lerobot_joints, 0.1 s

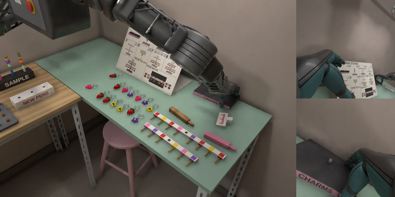R joints 27 65 -69 76 -32 -10 113, 531 -490 27, 26 0 -97, 97 0 26, 87, tips 8 -2 125, 21 99 126, 4 100 125, -12 99 122. L joints -53 4 40 140 109 -69 -29, 241 253 311, 15 -84 -52, -92 7 -38, 96, tips 15 12 123, 21 -106 124, 4 -106 125, -13 -107 122. Torso joints 495. Base. Camera -384 -845 724, 57 55 -61, 69 -72 0
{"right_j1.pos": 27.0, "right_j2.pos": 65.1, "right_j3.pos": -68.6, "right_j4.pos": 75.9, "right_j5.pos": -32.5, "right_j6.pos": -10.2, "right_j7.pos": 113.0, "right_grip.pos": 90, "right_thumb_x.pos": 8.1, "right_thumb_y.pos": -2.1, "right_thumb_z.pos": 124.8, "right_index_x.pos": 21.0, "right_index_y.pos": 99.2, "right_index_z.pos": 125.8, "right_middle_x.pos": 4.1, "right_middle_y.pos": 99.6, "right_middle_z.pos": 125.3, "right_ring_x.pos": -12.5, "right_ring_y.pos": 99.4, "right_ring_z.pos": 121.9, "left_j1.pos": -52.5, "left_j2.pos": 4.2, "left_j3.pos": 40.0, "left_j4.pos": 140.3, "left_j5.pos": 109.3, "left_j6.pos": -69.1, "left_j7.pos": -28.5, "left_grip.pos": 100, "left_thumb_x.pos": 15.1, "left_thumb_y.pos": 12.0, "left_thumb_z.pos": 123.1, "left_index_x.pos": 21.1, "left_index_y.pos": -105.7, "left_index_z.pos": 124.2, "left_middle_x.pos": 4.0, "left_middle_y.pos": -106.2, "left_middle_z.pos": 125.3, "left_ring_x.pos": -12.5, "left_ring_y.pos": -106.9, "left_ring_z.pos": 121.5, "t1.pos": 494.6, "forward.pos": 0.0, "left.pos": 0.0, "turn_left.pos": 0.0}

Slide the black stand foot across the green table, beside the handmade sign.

{"right_j1.pos": 23.3, "right_j2.pos": 68.3, "right_j3.pos": -66.4, "right_j4.pos": 81.2, "right_j5.pos": -37.7, "right_j6.pos": -12.6, "right_j7.pos": 118.4, "right_grip.pos": 70, "right_thumb_x.pos": 16.1, "right_thumb_y.pos": 16.9, "right_thumb_z.pos": 126.8, "right_index_x.pos": 21.1, "right_index_y.pos": 99.2, "right_index_z.pos": 125.9, "right_middle_x.pos": 4.2, "right_middle_y.pos": 100.0, "right_middle_z.pos": 125.4, "right_ring_x.pos": -12.4, "right_ring_y.pos": 99.3, "right_ring_z.pos": 121.9, "left_j1.pos": -52.4, "left_j2.pos": 4.3, "left_j3.pos": 39.9, "left_j4.pos": 140.2, "left_j5.pos": 109.2, "left_j6.pos": -69.1, "left_j7.pos": -28.6, "left_grip.pos": 100, "left_thumb_x.pos": 15.0, "left_thumb_y.pos": 11.9, "left_thumb_z.pos": 123.1, "left_index_x.pos": 21.1, "left_index_y.pos": -105.6, "left_index_z.pos": 124.2, "left_middle_x.pos": 4.0, "left_middle_y.pos": -106.2, "left_middle_z.pos": 125.3, "left_ring_x.pos": -12.6, "left_ring_y.pos": -106.9, "left_ring_z.pos": 121.5, "t1.pos": 495.6, "forward.pos": 0.1, "left.pos": 0.0, "turn_left.pos": 0.0}
